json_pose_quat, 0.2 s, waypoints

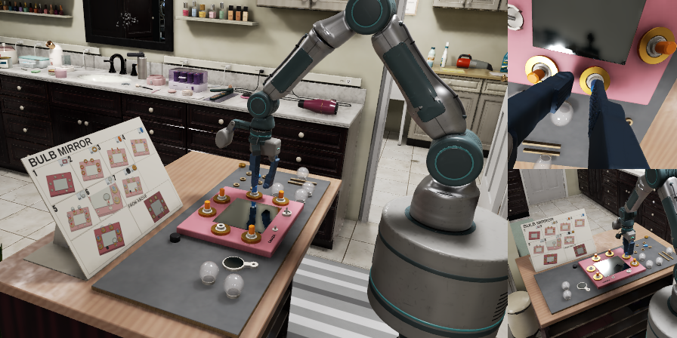R 522 179 85, 2 1 -100, 95 32 2, 27. Base. Camera -321 1061 609, 65 -67 -37, -70 -71 6
{"arm": {"position": [0.522, 0.179, 0.085], "rotation": [0.005, 0.581, 0.814, 0.007], "gripper": 0.027}, "base": [0.000, 0.000, 0.000]}

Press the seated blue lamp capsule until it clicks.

{"arm": {"position": [0.522, 0.179, 0.072], "rotation": [0.002, 0.582, 0.813, 0.003]}}
